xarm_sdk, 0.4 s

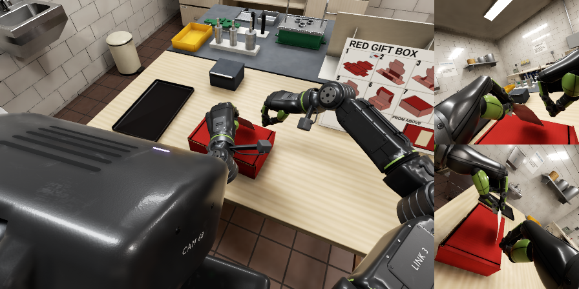R 574 -64 991, 9 25 -96, 31 92 26, 0, tips 17 50 121, 25 52 126, 6 45 122, -10 43 56, -22 42 51. L 530 31 1035, 75 0 -66, -59 -44 -68, 0, tips 16 -43 123, 23 -49 125, 6 -46 124, -10 -42 56, -22 -42 51. Base. Camera 23 -121 1549, 59 25 -77, 32 -94 -5
right.set_servo_cartesian([574.5, -64.2, 990.6, 164.8, 0.3, 161.4])
right.set_gripper_position(0)
right.move_thumb(16.8, 49.7, 121.1)
right.move_index(24.6, 51.6, 125.7)
right.move_middle(6.1, 44.9, 122.1)
right.move_ring(-9.9, 42.9, 55.8)
right.move_little(-21.7, 41.5, 51.1)
left.set_servo_cartesian([529.9, 30.8, 1035.0, -134.3, -19.3, -72.5])
left.set_gripper_position(0)
left.move_thumb(15.9, -43.0, 123.1)
left.move_index(23.1, -49.1, 125.2)
left.move_middle(6.0, -46.4, 123.9)
left.move_ring(-9.9, -42.4, 56.2)
left.move_little(-21.9, -41.7, 51.1)
base.move(0.0, 0.0, 0.0)

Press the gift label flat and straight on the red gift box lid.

right.set_servo_cartesian([574.7, -64.5, 990.4, 164.8, 0.2, 161.4])
right.move_thumb(18.7, 70.7, 109.1)
right.move_index(19.0, 34.2, 117.4)
right.move_middle(4.8, 35.2, 116.8)
right.move_ring(-10.0, 43.2, 55.6)
right.move_little(-21.4, 41.5, 51.1)
left.set_servo_cartesian([531.2, 32.9, 1034.8, -134.3, -19.3, -72.5])
left.move_thumb(18.0, -65.0, 112.9)
left.move_index(18.4, -31.7, 116.5)
left.move_middle(5.0, -40.4, 120.9)
left.move_ring(-10.0, -42.7, 56.1)
left.move_little(-21.5, -41.8, 51.0)
